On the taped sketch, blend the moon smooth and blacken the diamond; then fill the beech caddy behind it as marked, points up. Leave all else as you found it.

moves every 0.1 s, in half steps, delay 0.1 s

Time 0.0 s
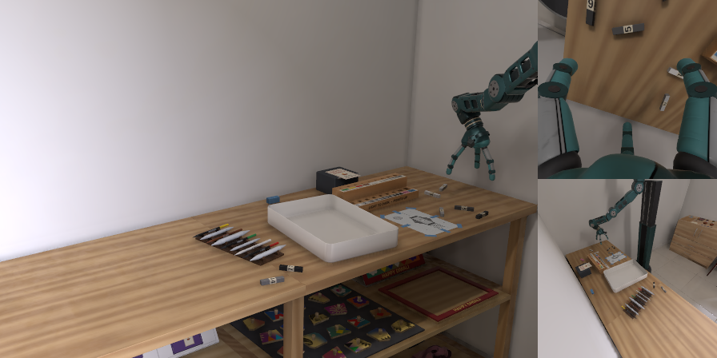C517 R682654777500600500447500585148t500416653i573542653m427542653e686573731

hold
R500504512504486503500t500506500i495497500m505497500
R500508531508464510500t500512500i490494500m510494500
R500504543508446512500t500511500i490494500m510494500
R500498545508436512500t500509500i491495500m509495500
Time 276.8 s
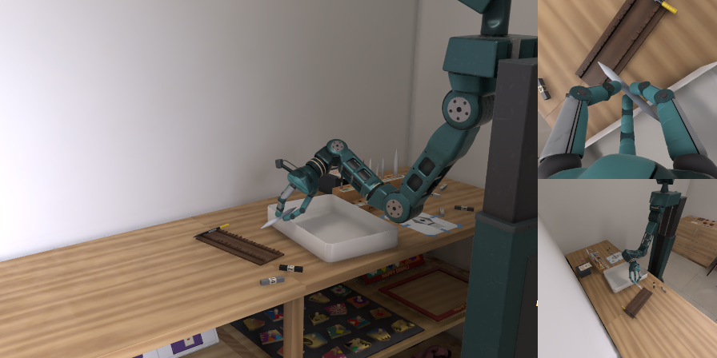C517 R514656688447585502552531580014t500481652i511506654m488507655e595642659

R554462604534512492500
R556462604534512490500
R557464605535512488500
R557468605533510486500
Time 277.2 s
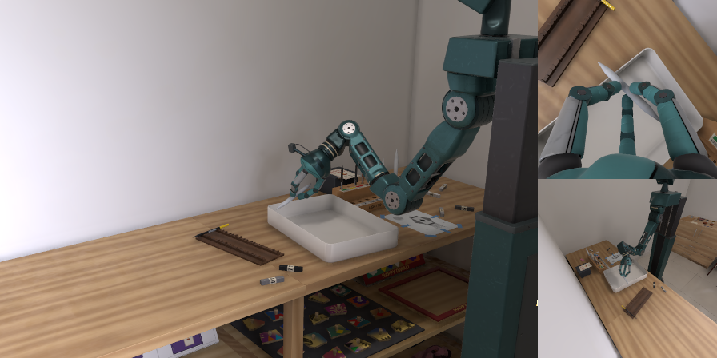C517 R527648712454584529560506580014t500481652i511506654m488507655e596639666

R557468605531510486500
R557468605532510484500
R557468605530508483500
R557470605528506483500
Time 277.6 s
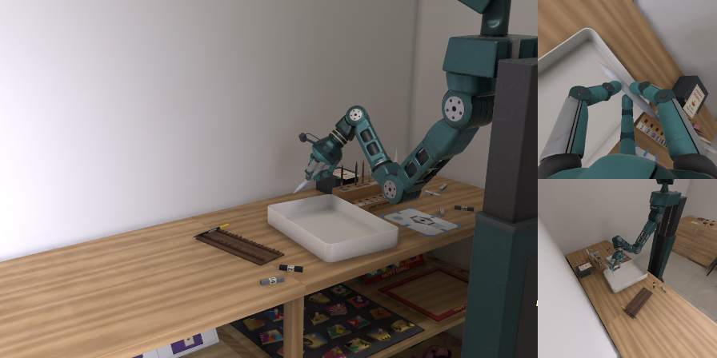C517 R540641735466580550564481574014t500481652i511506654m488507655e597634675

R559470607528506481500
R557472607528508483500
R557470607527508485500
R559470605525508484500
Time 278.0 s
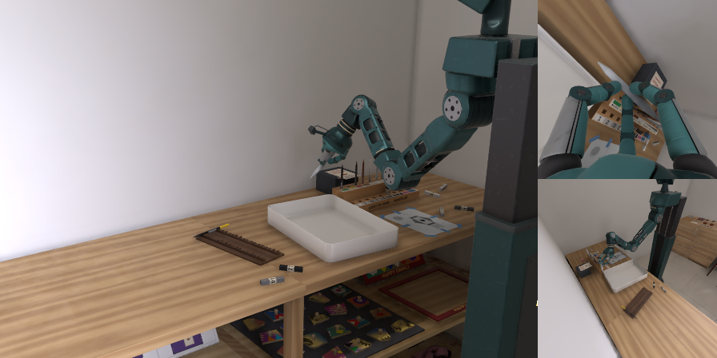C517 R553635760479571567564458565014t500481652i511506654m488507655e599627685

R562472603525510484500
R566474602526510482500
R571474599526508481500
R578476594525506478500
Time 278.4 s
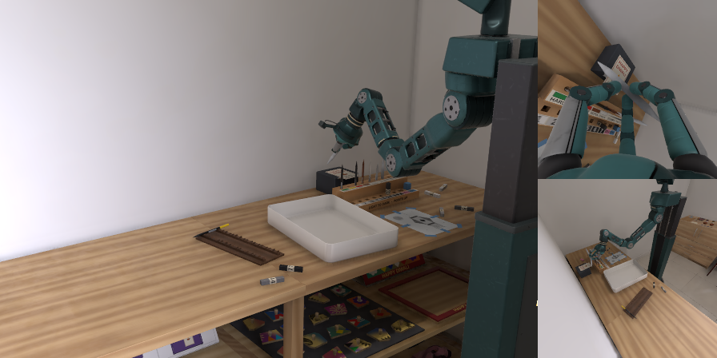C517 R569628782492559580561439551014t500481652i511506654m488507655e602619693

R585480587521502475500
R593486579520500471500
R604500563513492462500
R612516544503486454500
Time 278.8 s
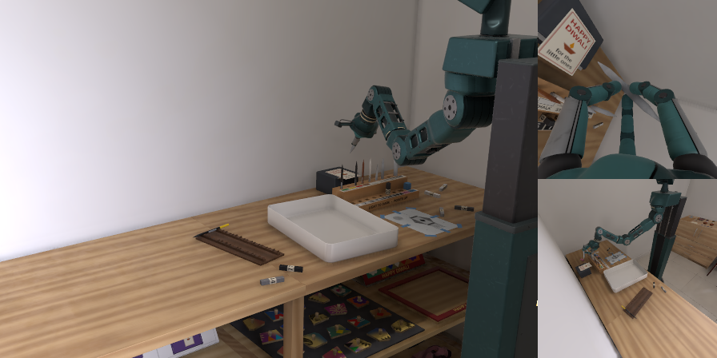C517 R590625800503549587543421542014t500481652i511506654m488507655e609613699

R611534517491480451500
R599548494480476454500
R570556485480480466500
R541554485485488481500
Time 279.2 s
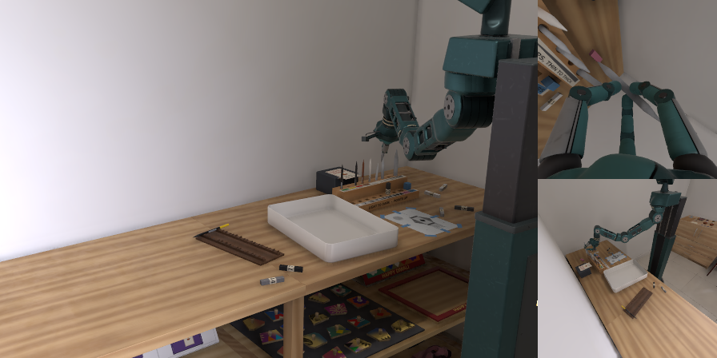C517 R611635800506556583509417555014t500481652i511506654m488507655e616612701

R516548491491494492500
R502536498
R500520500
hold
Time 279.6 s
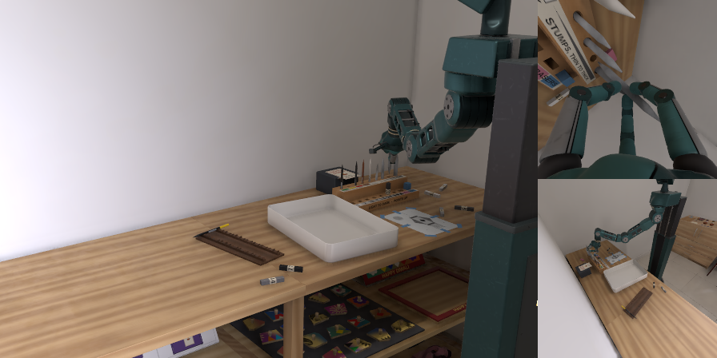C517 R613643799506559581505419559014t500481652i511506654m488507655e617614700

hold
hold
R498500500
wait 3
R500502498
R498504498498500500500
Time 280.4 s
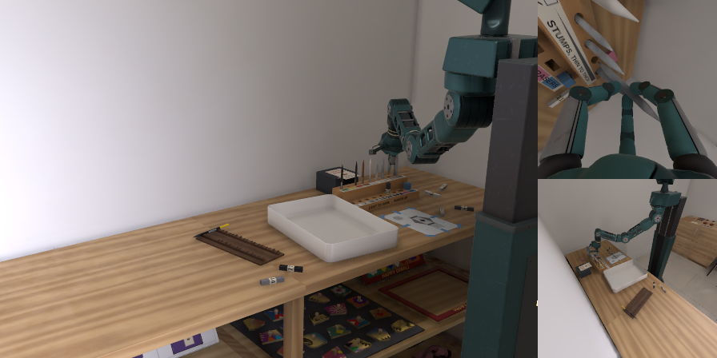C517 R613643799506559581505419559014t500481652i511506654m488507655e617614700

R498508498
R500510500
R500514498
R500516500
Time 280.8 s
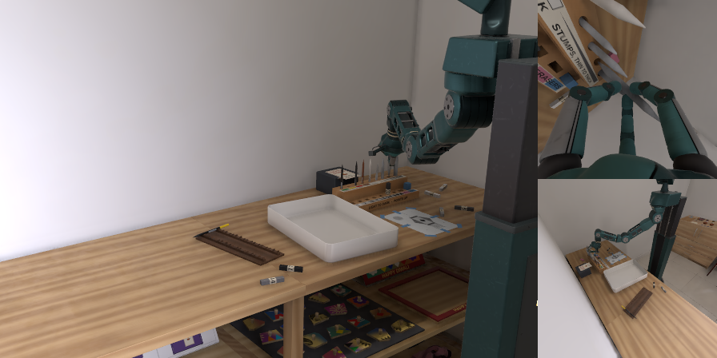C517 R613645799506560580505420559014t500481652i511506654m488507655e617614700

R500520500
R500526500
R500530500
R500526500
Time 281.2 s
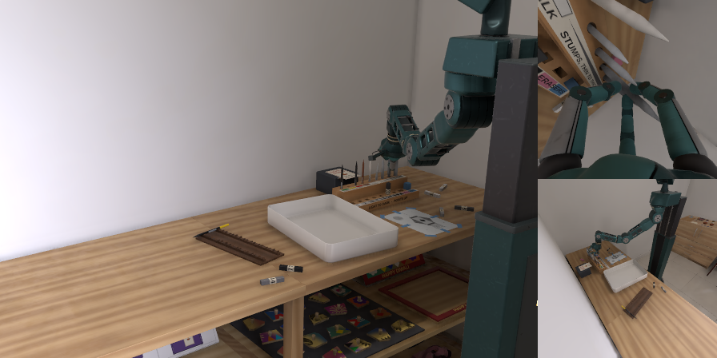C517 R613650799506560580505420559014t500481652i511506654m488507655e617616699

R500522498
R500514498
R500508500
hold
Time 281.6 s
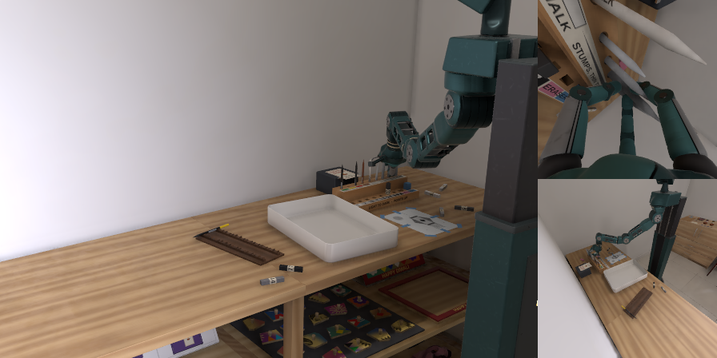C517 R613655799506560580505420559014t500481652i511506654m488507655e617617698

hold
hold
Ri506503500m497502500
Ri507504500m495503500
Ri507504499m494503500
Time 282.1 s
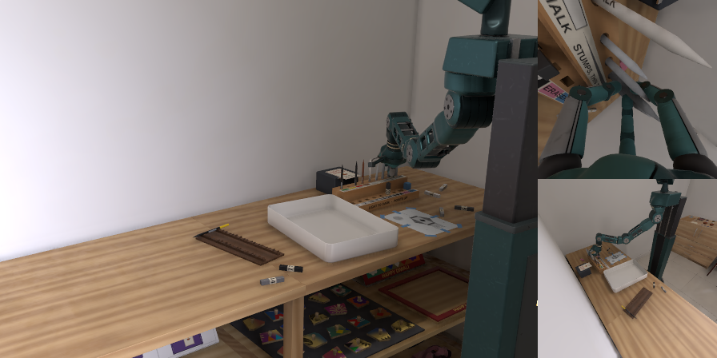C517 R613655799506560580505420559017t500481652i513508654m486508655e617617698

Ri505503500m497502500
Ri501500499m499500499
Rm501500498
hold
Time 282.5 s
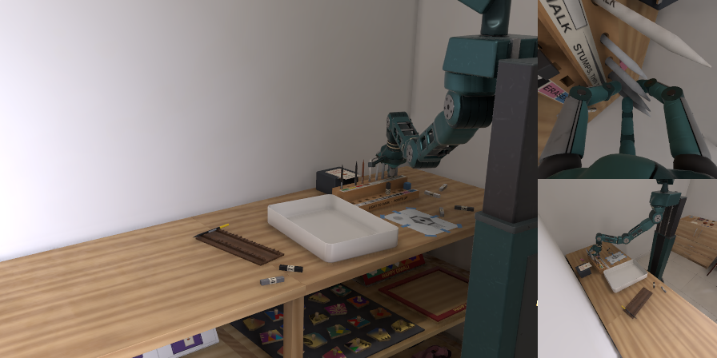C517 R613655799506560580505420559023t500481653i518510653m483510655e617617698

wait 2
R500498500m499500499
R500490500e500488500
R500474500e500472500
R500458500e500460500
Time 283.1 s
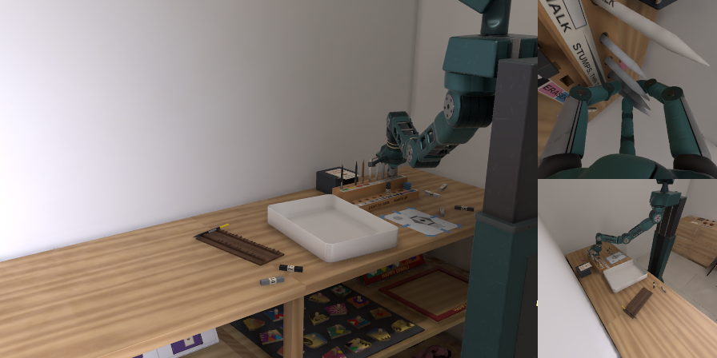C517 R613653799506560580505420559023t500481653i518510653m483510652e617614698

R500450498e500456502
R500446500e500454502
R500452500e500456502
R500458500e500458500
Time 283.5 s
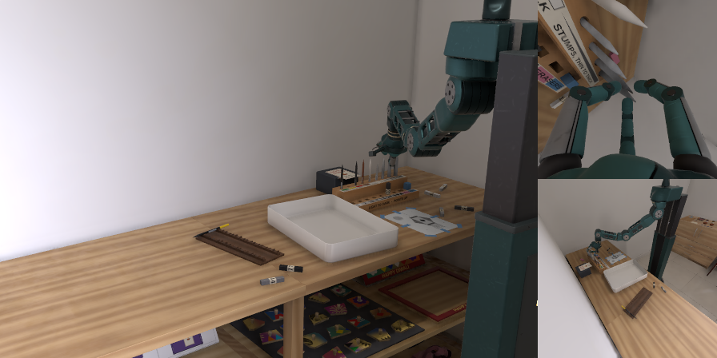C517 R613642799506560580505420559023t500481653i518510653m483510652e617604698

R500470500e500460498
R500484500e500472498
hold
hold
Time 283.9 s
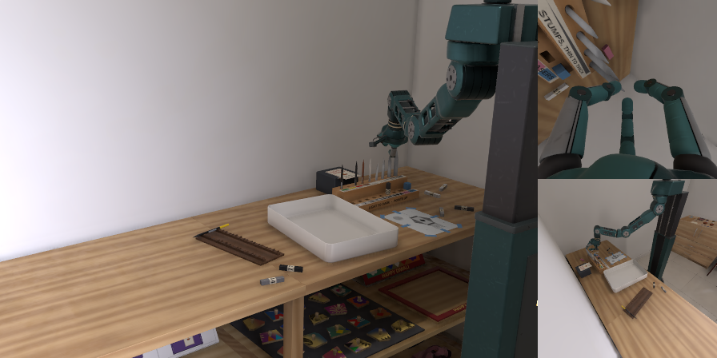C517 R613637799506560580505420559023t500481653i518510653m483510652e617598698

hold
hold
R476486477494510511500t500499500
R450474454490520522500
